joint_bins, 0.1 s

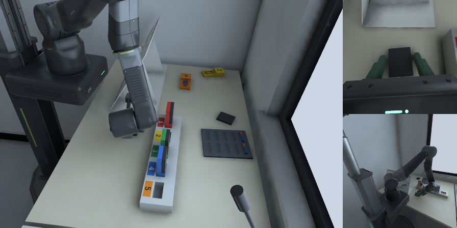R joints 35 68 91 33 61 -164, 348 -134 19, -15 69 -71, 98 21 -1, 61. Torso joints 536. Base. Camera 593 -806 675, -11 76 -64, 98 19 5

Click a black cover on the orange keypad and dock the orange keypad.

128 128 128 128 128 128 141 128 128 128 128
